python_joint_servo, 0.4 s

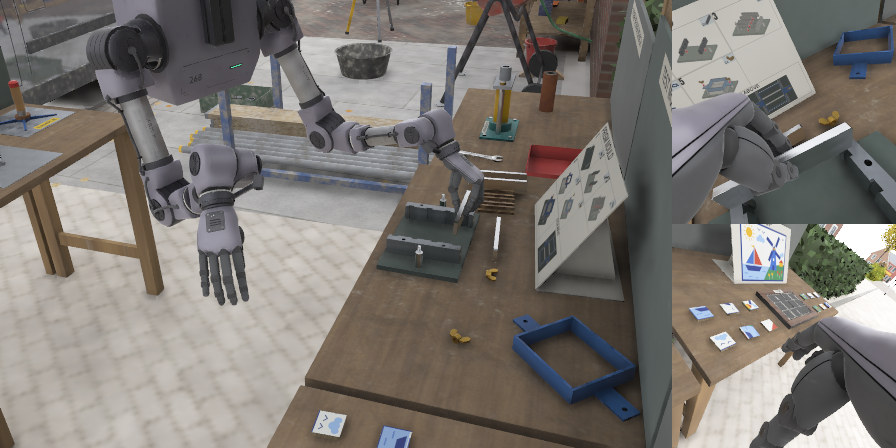R joints 12 -2 116 -24 -91 36, 499 -330 212, 14 2 -99, 73 -68 9, 96, tips 15 -12 123, 26 105 124, 5 106 125, -16 106 122, -40 102 103. L joints 16 12 93 14 -69 24, 583 320 110, 8 -28 -96, -96 -30 1, 4, tips 15 -37 124, 21 -56 126, 5 -56 125, -11 -55 122, -29 -54 109. Torso joints 577. Base. Camera 1292 -936 890, -58 64 -50, 75 66 -3
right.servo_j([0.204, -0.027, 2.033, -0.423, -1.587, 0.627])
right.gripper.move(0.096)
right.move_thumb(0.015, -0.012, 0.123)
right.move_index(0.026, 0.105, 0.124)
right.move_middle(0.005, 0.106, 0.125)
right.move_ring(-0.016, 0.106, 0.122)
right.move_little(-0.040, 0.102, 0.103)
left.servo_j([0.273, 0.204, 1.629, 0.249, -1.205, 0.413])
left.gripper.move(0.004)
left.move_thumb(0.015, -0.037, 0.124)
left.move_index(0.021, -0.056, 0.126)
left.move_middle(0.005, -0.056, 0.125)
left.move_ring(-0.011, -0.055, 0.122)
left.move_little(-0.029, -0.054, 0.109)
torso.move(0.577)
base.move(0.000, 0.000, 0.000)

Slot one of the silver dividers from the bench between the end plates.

left.servo_j([0.238, 0.208, 1.612, 0.267, -1.104, 0.408])
left.gripper.move(0.000)
left.move_thumb(0.020, -0.069, 0.109)
left.move_index(0.019, -0.035, 0.116)
left.move_middle(0.005, -0.049, 0.121)
left.move_ring(-0.012, -0.051, 0.120)
left.move_little(-0.031, -0.054, 0.109)
